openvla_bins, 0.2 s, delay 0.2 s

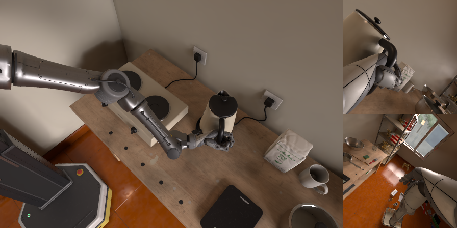R -217 300 182, 1 52 85, 73 58 -37, 104, tips 9 -10 133, 25 112 135, 7 113 135, -11 113 131. L 239 146 877, 78 58 -21, -62 76 -19, 0, tips 24 -65 103, 25 -64 117, 6 -44 68, -10 -41 64. Camera 1790, -1 -52 -85

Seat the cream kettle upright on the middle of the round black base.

128 128 128 128 128 128 255 128 128 128 128 128 128 128 128 128 128 128 128 128 128 128 128 128 128 0 128 129 128 129 128 129 128 128 128 128 128 128
